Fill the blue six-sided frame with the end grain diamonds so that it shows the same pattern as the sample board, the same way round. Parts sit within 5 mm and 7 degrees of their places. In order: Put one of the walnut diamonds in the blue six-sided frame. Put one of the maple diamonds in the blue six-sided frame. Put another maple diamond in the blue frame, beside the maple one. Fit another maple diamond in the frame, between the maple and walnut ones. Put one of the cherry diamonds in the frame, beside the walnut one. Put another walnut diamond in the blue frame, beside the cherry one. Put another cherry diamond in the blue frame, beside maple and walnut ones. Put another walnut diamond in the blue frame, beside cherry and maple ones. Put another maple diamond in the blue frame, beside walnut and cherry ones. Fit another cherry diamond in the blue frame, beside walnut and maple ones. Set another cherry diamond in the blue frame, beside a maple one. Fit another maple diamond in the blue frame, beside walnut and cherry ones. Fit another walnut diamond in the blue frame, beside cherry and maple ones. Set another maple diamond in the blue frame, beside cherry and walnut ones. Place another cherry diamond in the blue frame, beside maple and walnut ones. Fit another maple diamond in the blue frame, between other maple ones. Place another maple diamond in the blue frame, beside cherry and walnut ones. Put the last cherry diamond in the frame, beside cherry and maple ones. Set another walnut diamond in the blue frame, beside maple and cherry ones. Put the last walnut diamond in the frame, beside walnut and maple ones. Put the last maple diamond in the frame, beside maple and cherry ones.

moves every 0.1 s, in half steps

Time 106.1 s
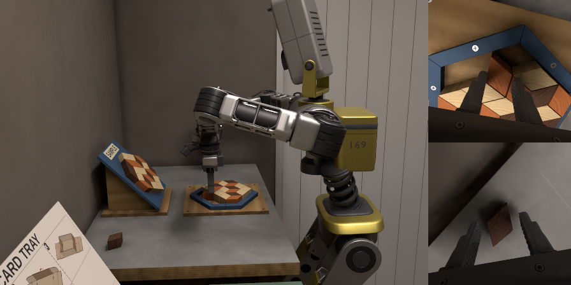C512 R493622705511598518585500447054e558558701 L494619603501600500499500600035e497536537

hold
hold
hold
hold
hold
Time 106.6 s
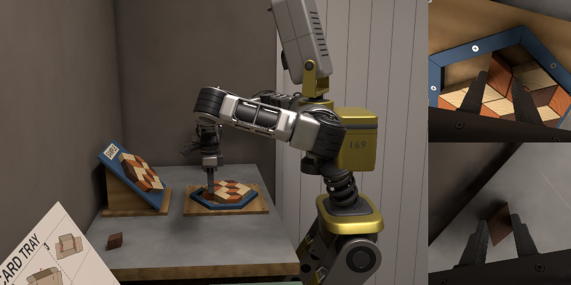C512 R493622705511598518585500447032e558558701 L494619603502600500499500600035e497536537

R500496500 L498496499
R500488500 L498490499500502500500
R500472500 L494482493500508500500
R501456498 L486474483500520500500
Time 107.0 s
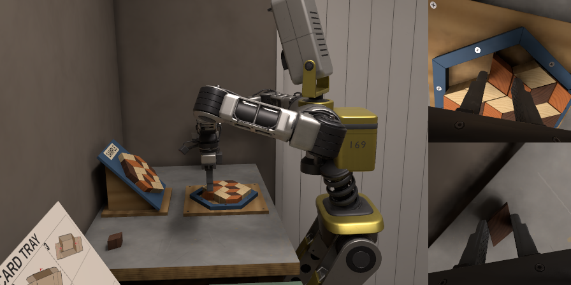C512 R493618705511598518585500447032e558557702 L493616602502600500504500600035e496535535

R501448485500504500500 L474474469500528500519
R501452469500510500500e494484499 L463482455500532500500e495496479
R500462449500516500500 L454490443500534500500e496494448
R502476428500522500500 L445492433500534500500e493504436
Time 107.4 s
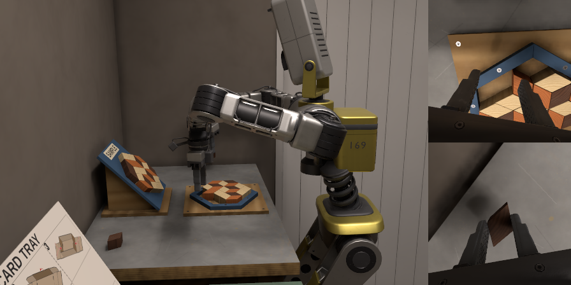C512 R493609696512598517580500440032e557554701 L484612591502600500529500596054e495533526

R502488409500524498500 L442494429500534500500
R501492397500526498500 L441498430500534500500
R503494390500528500500 L441498430500534502500
R503494388500528500500 L440498428500534502500
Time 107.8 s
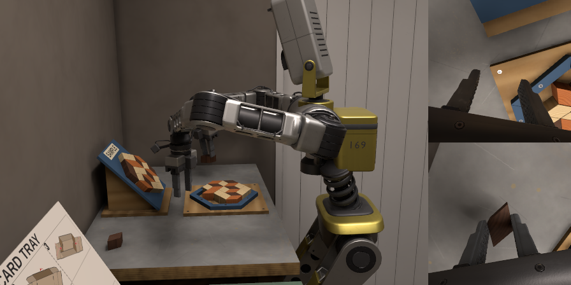C512 R493607673516598514566500425032e550554699 L471611576501600500553500585054e495536513

R503496390500528500500 L442500429500534500500
R501498391498528500500 L442502429500534500500
R503500390498528499500e443492466 L441502430498534500500
R503500388500526498500 L441502430500534502500
